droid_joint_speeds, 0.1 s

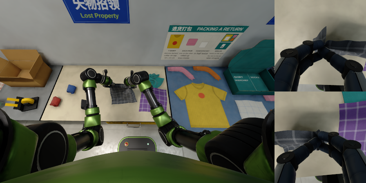R joints -27 10 100 27 -76 115, 538 47 1010, 29 -1 -96, -5 -100 0, 0, tips 0 -7 146, 12 5 147, -12 4 146. L joints 10 6 105 43 -101 84, 545 218 1009, 28 -1 -96, -4 -100 0, 0, tips 0 4 144, 12 -3 146, -12 -1 146. Torso joints 768. Base. Head 0 62. Camera 98 1 1754, 47 0 -88, 0 -100 0

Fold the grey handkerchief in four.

[0.06, 0.14, 0.06, -0.01, -0.15, 0.00, 1.00, 0.000, 0.000, 0.000, 0.000, 0.000, 0.000, 0.000, 0.000, 0.000, -0.05, 0.18, 0.01, 0.02, -0.09, 0.15, 1.00, 0.000, 0.000, 0.000, 0.000, 0.000, 0.000, 0.000, 0.000, 0.000, 0.000, 0.000, 0.000, 0.00, 0.00, 0.00]
